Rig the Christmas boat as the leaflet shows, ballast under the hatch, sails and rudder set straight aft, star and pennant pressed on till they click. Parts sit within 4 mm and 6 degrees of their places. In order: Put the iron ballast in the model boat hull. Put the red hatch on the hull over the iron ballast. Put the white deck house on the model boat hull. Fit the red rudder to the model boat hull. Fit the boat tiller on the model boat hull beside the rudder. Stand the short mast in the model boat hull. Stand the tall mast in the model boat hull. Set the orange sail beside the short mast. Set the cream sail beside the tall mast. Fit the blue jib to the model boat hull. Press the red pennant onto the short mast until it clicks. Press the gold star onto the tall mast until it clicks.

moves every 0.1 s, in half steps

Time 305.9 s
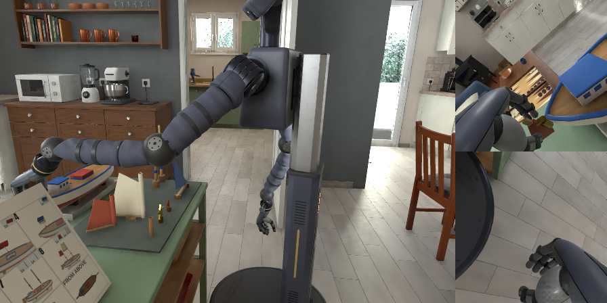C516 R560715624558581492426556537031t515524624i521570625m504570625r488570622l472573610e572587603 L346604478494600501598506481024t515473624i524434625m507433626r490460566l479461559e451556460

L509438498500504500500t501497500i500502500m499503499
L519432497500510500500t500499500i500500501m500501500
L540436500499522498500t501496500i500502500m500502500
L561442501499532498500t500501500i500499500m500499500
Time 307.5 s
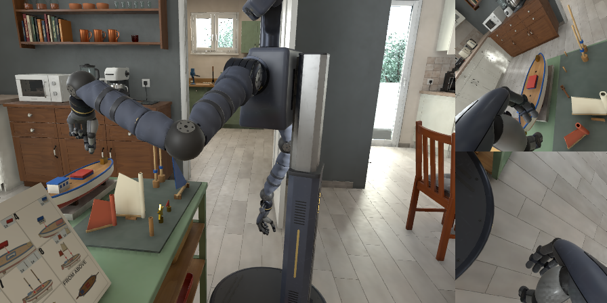C516 R560715624558581492426556537031t515524624i521570625m504570625r488570622l472573610e572587603 L397558479496600501542503409023t515472624i524434625m506434625r490460566l479461559e473540426

L551466501500528497500
L534478500500518497500
L517490499
hold
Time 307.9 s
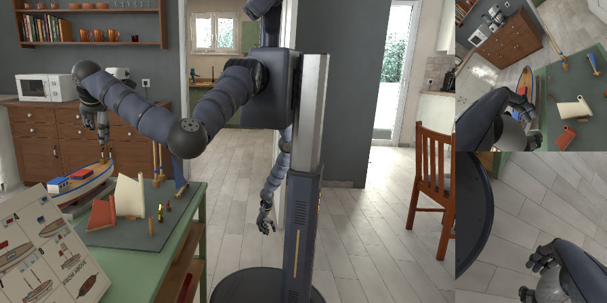C516 R560715624558581492426556537031t515524624i521570625m504570625r488570622l472573610e572587603 L405553479497600502529502404023t515472624i524434625m506434625r490460566l479461559e475539425

L500500500500502500500
hold
L500498500500500500500
B500500499
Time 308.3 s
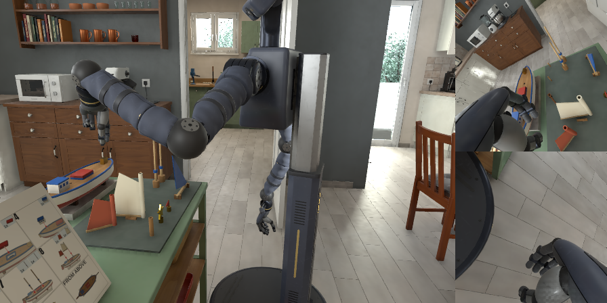C516 R560715624558581492426556537031t515524624i521570625m504570625r488570622l472573610e572587603 L405553479497600502528502404023t515472624i524434625m506434625r490460566l479461559e475539425

B500500491
B500500476
L498500504 B500500459
R503500500 B500500445
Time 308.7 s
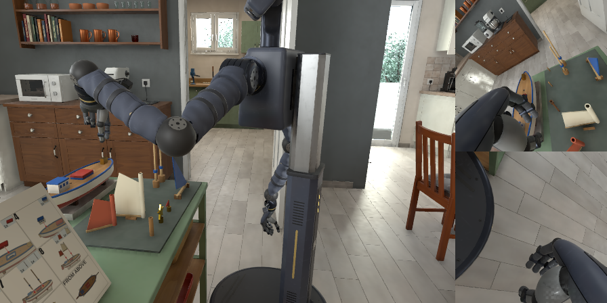C516 R567715623557581488429556544031t515524624i521570625m504570625r488570622l472573610e576587601 L401553491497600502520503402023t515472624i524434625m506434625r490460566l479461559e468539430

B500500436
L500500503 B500500432
B500500432
B500500437
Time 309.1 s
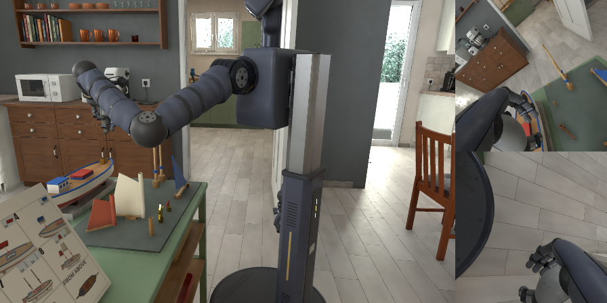C516 R584715617553581477440556557031t515524624i521570625m504570625r488570622l472573610e588587594 L394553522498600502500502400023t515472624i524434625m506434625r490460566l479461559e448539448

B500500446
L502500499 B500500460
B500500476
R498500501 L502500496
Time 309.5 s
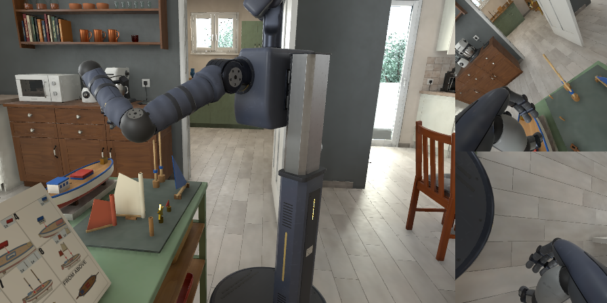C516 R593715613550581471446556563031t515524624i521570625m504570625r488570622l472573610e595587588 L394553538498600502490502401023t515472624i524434625m506434625r490460566l479461559e438539461

L500500494
hold
hold
hold
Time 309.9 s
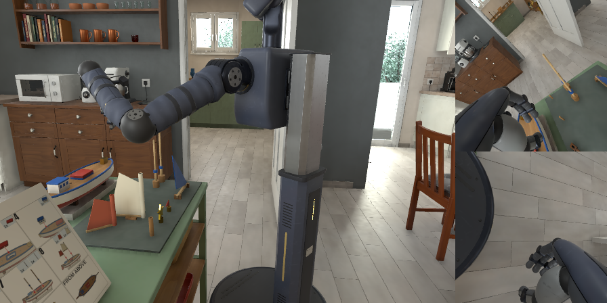C516 R592715613551581471446556563031t515524624i521570625m504570625r488570622l472573610e595587589 L394553537498600503490502401023t515472624i524434625m506434625r490460566l479461559e438539461

L499518498500508500500
L499538496500518500500
L498556494500528500500
L496568493499534498500
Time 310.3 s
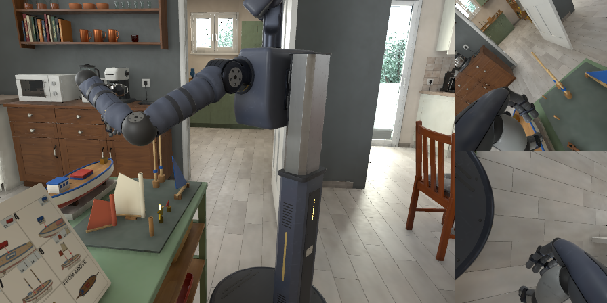C516 R592715613551581471446556563031t515524624i521570625m504570625r488570622l472573610e595587589 L393562536498600503475502403023t515472624i524434625m506434625r490460566l479461559e438541462

L496574493497536500500
L496576493498536501500
L496576493500538500500
L496576493500538500500
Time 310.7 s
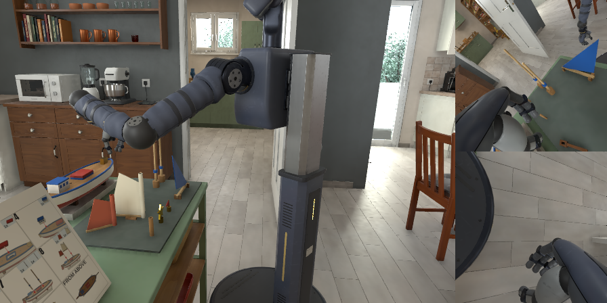C516 R592715613551581471446556563031t515524624i521570625m504570625r488570622l472573610e595587589 L393578534499600502449502414023t515472624i524434625m506434625r490460566l479461559e437545466

L496576493498536501500
L496576493497536500500
L496574493497538500500
L496574493498538501500
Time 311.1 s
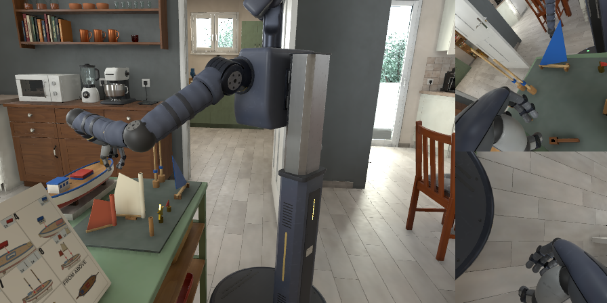C516 R592715613551581471446556563031t515524624i521570625m504570625r488570622l472573610e595587589 L392595533500600501428501431023t515472624i524434625m506434625r490460566l479461559e435549473

L496576493498536501500
L496576493498536501500
L498572494498536501500
L496564495500532500500
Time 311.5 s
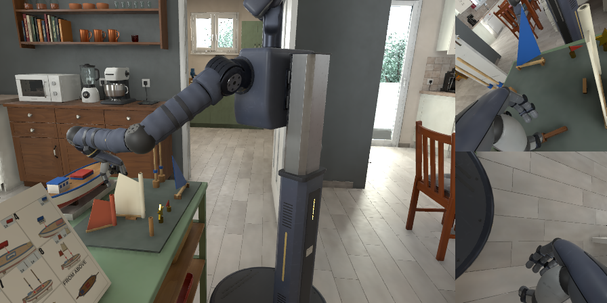C516 R592715613551581471446556563031t515524624i521570625m504570625r488570622l472573610e595587589 L391611531500600501412500452023t515472624i524434625m506434625r490460566l479461559e433553481

L496548495500526500500
L499532496498518501500
L500516497
hold
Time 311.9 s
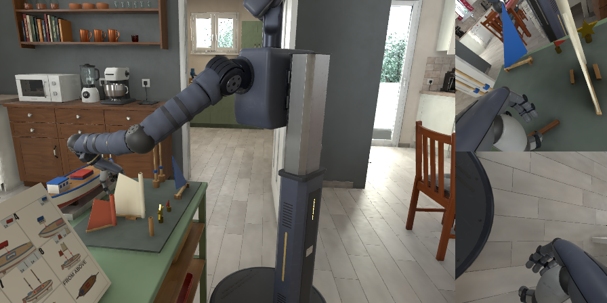C516 R592715613551581471446556563031t515524624i521570625m504570625r488570622l472573610e595587589 L391617530500600500407500462023t515472624i524434625m506434625r490460566l479461559e432554487

L500500500500500500500
hold
L501504502
L500520500
L500538500
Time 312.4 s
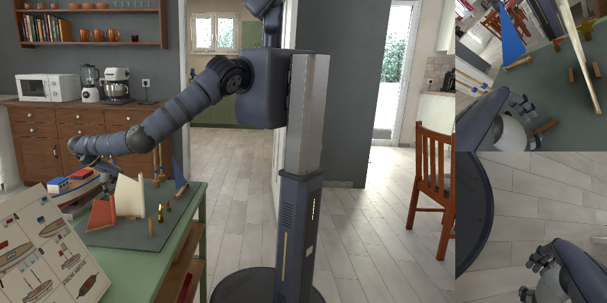C516 R592715613551581471446556563031t515524624i521570625m504570625r488570622l472573610e595587589 L391620530500600500407500462023t515472624i524434625m506434625r490460566l479461559e432555488

L498542501
L498534501
L500518500
hold
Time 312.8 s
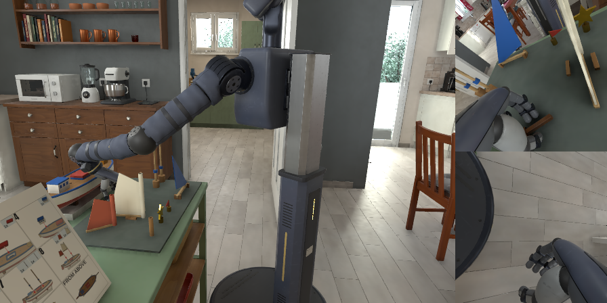C516 R592715613551581471446556563031t515524624i521570625m504570625r488570622l472573610e595587589 L391626531500600500407500462023t515472624i524434625m506434625r490460566l479461559e432557491

hold
Lt500497501i500504500m500504500
Li500505500m500505500
Lt500496500i500505500m500505500
Lt500494500i500505500m500505500
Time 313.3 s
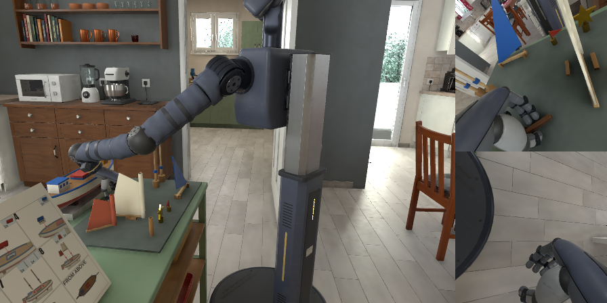C516 R592715613551581471446556563031t515524624i521570625m504570625r488570622l472573610e595587589 L391626530500600500407500462016t515470625i524439625m506439625r490460566l479461559e432557491

Li500505500m500505500
Lt500495500i500506500m500505500
Lt500495500i500506500m500505500
Lt500494500i500506500m500505500
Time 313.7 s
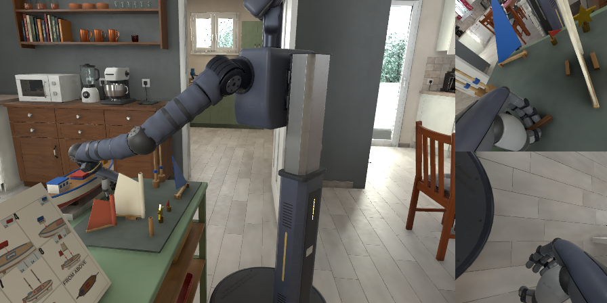C516 R592715613551581471446556563031t515524624i521570625m504570625r488570622l472573610e595587589 L391626530500600500407500462006t515465625i524444626m506444626r490460566l479461559e432557491

Lt500496499i499502499m500501499
Lt501491497i498504498m500503498r500500499l500500499
Lt501485494i498506496m499505496r500500497l500500497
Lt502485494i498507497m499507497
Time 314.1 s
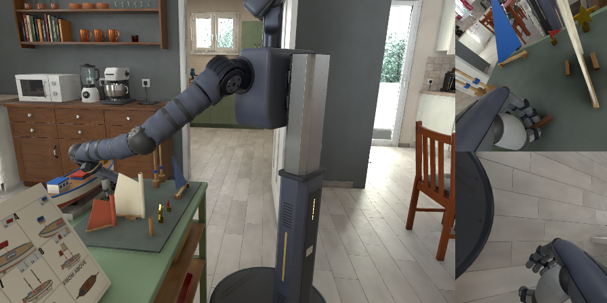C516 R592715613551581471446556563031t515524624i521570625m504570625r488570622l472573610e595587589 L391626530500600500407500462004t515463625i524445626m506445625r490460565l479461558e432557491

L500498500t502485495i498509497m499508497r500500497
L500484500r500500497l501499498
L500470500l501499498
L500466500r500500497l501499498
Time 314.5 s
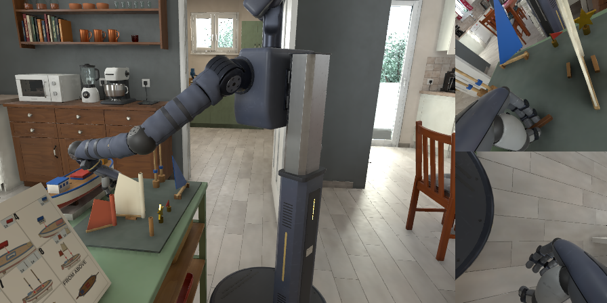C516 R592715613551581471446556563031t515524624i521570625m504570625r488570622l472573610e595587589 L390623530500600500407500462003t515464625i523445626m506446625r490460561l479460555e432556489

L500468500i499508497r500499497l500500498
L500480500
L500492500t501484495r500499497l500500498
hold
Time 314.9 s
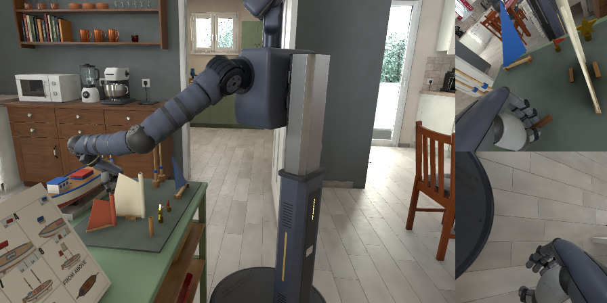C516 R592715613551581471446556563031t515524624i521570625m504570625r488570622l472573610e595587589 L391618530500600500407500462003t515464625i524446626m506445626r490459558l479460553e432555488

hold
L495482494500492500500r500499499l500499499
L488462489500480500500
L484442482500470500500
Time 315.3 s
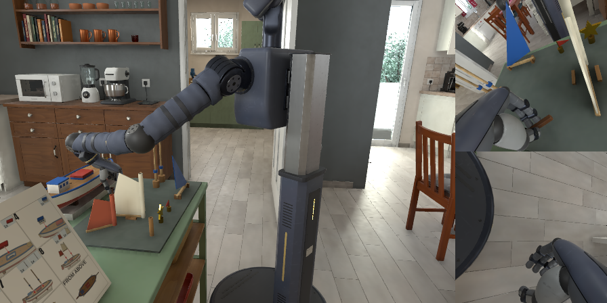C516 R592715613551581471446556563031t515524624i521570625m504570625r488570622l472573610e595587589 L389614529500600500410500456003t515464625i524446626m506445626r490458556l478459551e432554485

L481430477500464500500r499499499
L478422477502462499500
L478422477500462497500
L478428477499460498500
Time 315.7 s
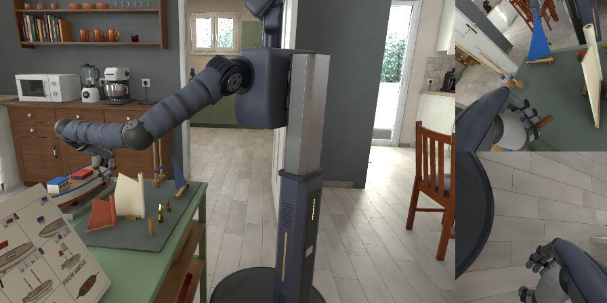C516 R592715613551581471446556563031t515524624i521570625m504570625r488570622l472573610e595587589 L385598524501600500426501433003t515464625i524446626m506445626r489458556l478458551e433548476

L478436477500460500500
L478448477502462499500
L478460477502462499500
L478470477500460500500e508478467
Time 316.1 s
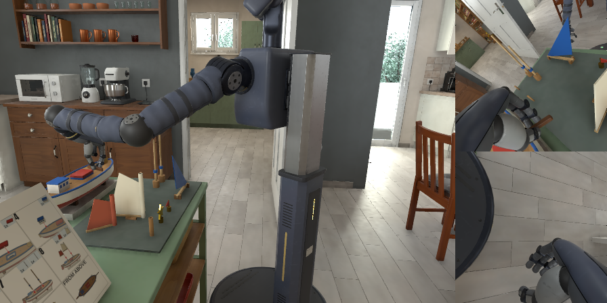C516 R592715613551581471446556563031t515524624i521570625m504570625r488570622l472573610e595587589 L380587519501600501448501415003t515464625i524446626m506445626r489458556l478458551e434544469

L478476477500460500500
L478480474500462500500
L479484476500462500500
L478488477500460500500
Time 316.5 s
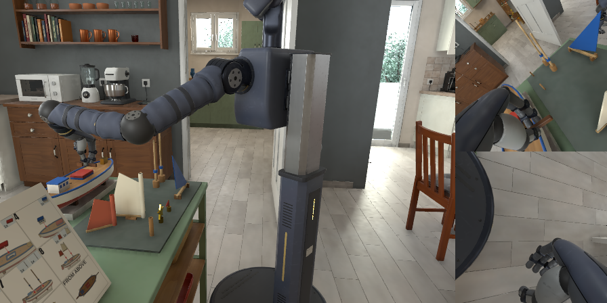C516 R592715613551581471446556563031t515524624i521570625m504570625r488570622l472573610e595587589 L375582514501600501475501403003t515464625i524446626m506445626r489458556l478458551e437540462

L478492477500460500500
L478494477500462500500
L478496477500462500500
L478500477500460500500
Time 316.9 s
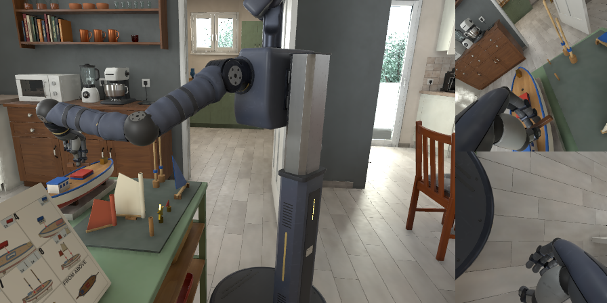C516 R592715613551581471446556563031t515524624i521570625m504570625r488570622l472573610e595587589 L370581509501600502504501400003t515464625i524446626m506445626r489458556l478458551e441541459

L478500477500460500500
L478500477500462500500
L478500477500462500500
L478500477500460500500
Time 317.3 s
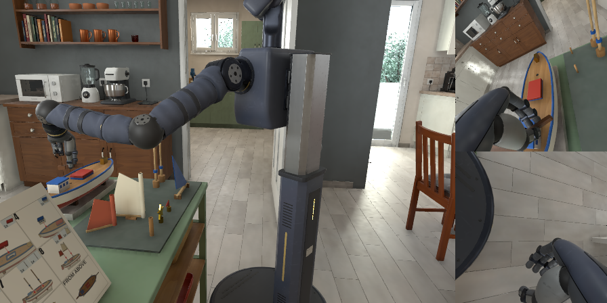C516 R592715613551581471446556563031t515524624i521570625m504570625r488570622l472573610e595587589 L365581504501600502533502406003t515464625i524446626m506445626r489458556l478458551e444542456

L478500477500460500500
L478502477500462500500
L479504476500462500500
L478504477500460500500
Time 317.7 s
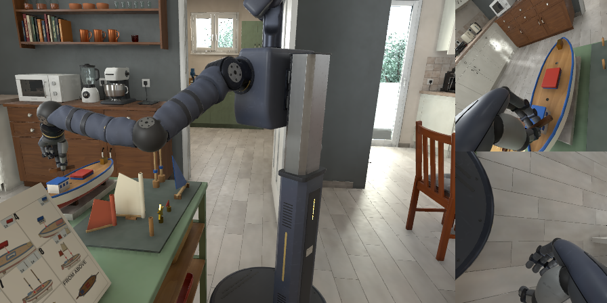C516 R592715613551581471446556563031t515524624i521570625m504570625r488570622l472573610e595587589 L361582499501600503559502419003t515464625i524446626m506445626r489458556l478458551e447544455

L479506478498460501500
L479508478498462501500
L478510477500462500500
L478512477500460500500
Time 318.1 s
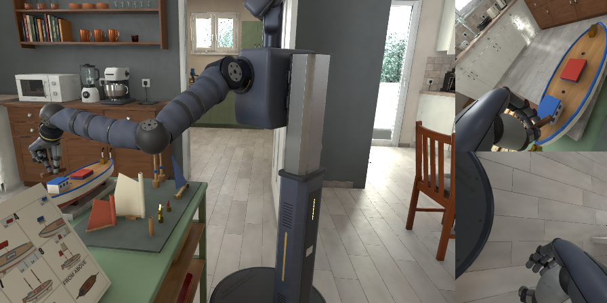C516 R592715613551581471446556563031t515524624i521570625m504570625r488570622l472573610e595587589 L356583494500600503580502439003t515464625i524446626m506445626r489458556l478458551e449545454

L478514477500460500500
L478514477500462500500e502498499
L478514477500462500500
L481516477500462500500
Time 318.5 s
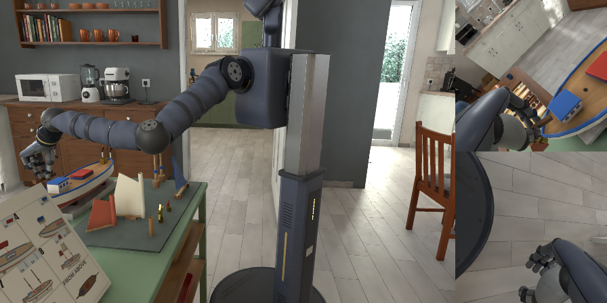C516 R592715613551581471446556563031t515524624i521570625m504570625r488570622l472573610e595587589 L351586489500600503594501465003t515464625i524446626m506445626r489458556l478458551e449545454

L480518480500464500500
L486524486500474500500
L491528492498484501500
L498520494
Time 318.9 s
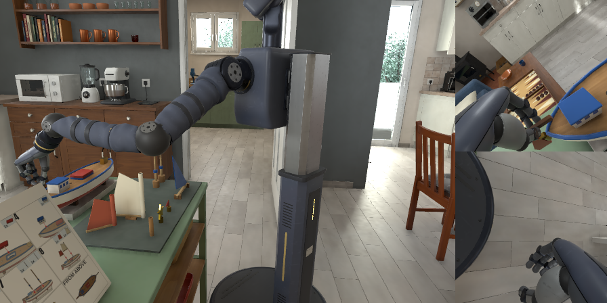C516 R592715613551581471446556563031t515524624i521570625m504570625r488570622l472573610e595587589 L348591486499600503599501484003t515464625i524446626m506445626r489458556l478458551e448547456

hold
hold
hold
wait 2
L500506503
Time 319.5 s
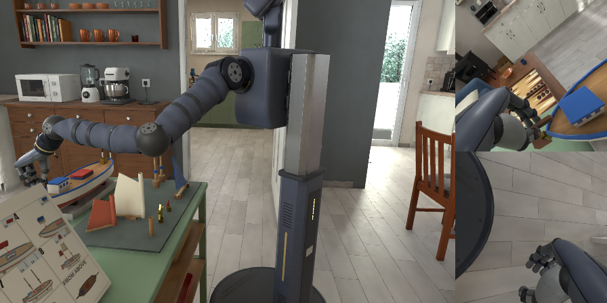C516 R592715613551581471446556563031t515524624i521570625m504570625r488570622l472573610e595587589 L348592486499600503599502485003t515464625i524446626m506445626r489458556l478458551e448548456

L501514504
L503516503499498498500
L501514502
L500514500
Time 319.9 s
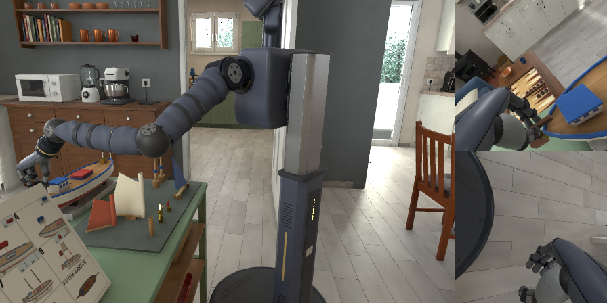C516 R592715613551581471446556563031t515524624i521570625m504570625r488570622l472573610e595587589 L348595486499600502599501486003t515464625i524446626m506445626r489458556l478458551e448548457

L500516500
L500518500
L501518502
L501510502
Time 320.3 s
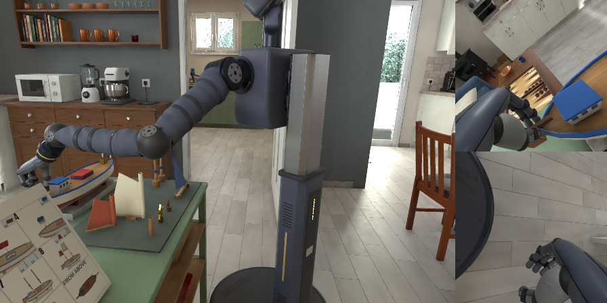C516 R592715613551581471446556563031t515524624i521570625m504570625r488570622l472573610e595587589 L348599486499600502599501486003t515463625i524446626m506445626r489458556l478458551e448550458

hold
hold
L500500500
hold
